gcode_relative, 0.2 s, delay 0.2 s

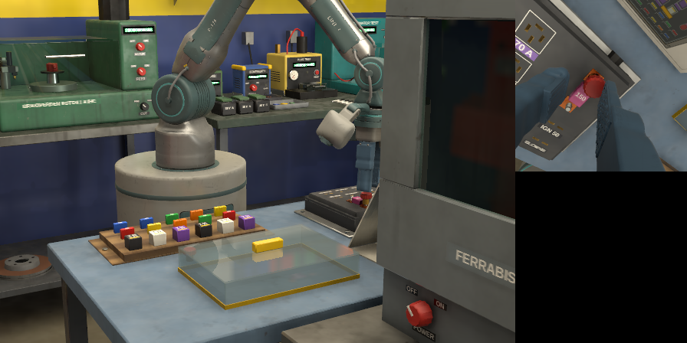R 458 250 96, 4 -9 -100, 44 -89 10, 34. Base. Camera 1660 -702 499, -85 48 -24, 49 87 0

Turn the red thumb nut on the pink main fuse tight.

G91 G1 X0.1 Y0.2 Z0.5 A-0.2 B0.0 C0.3 S34.0
